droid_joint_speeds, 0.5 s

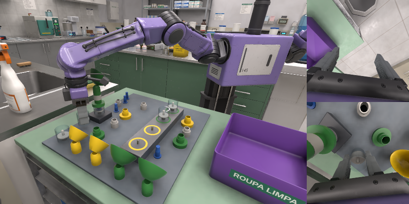R joints 129 49 -63 51 55 -84 18, 271 -801 56, 0 0 -100, 97 25 0, 41. L joints 152 13 56 91 1 -100 86, 423 17 282, 0 0 -100, 0 100 0, 94. Torso joints 732. Base. Camera 810 -666 371, -88 19 -44, 20 98 4

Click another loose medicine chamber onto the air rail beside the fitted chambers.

[0.06, -0.63, 0.03, 0.66, 0.07, 0.18, 0.04, 0.67, 0.00, 0.00, 0.00, 0.00, 0.00, 0.00, 0.00, 0.00, 0.001, 0.000, 0.000, 0.000]
